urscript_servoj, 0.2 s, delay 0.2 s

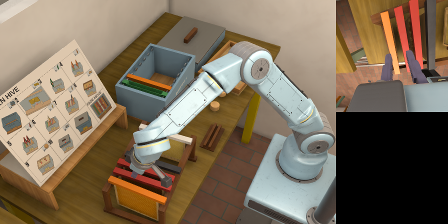R joints -30 36 30 87 -57 64 53, 479 425 226, 31 2 -95, 9 -100 0, 28. Torso joints 466. Camera 94 917 1125, 34 -61 -72, -87 -49 0
servoj([-0.5309, 0.6283, 0.5272, 1.5180, -0.9872, 1.1189, 0.9250])
rq_move(157)
set_torso([0.466])

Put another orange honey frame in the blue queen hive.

servoj([-0.5720, 0.6431, 0.5205, 1.4857, -0.9948, 1.1438, 0.9366])
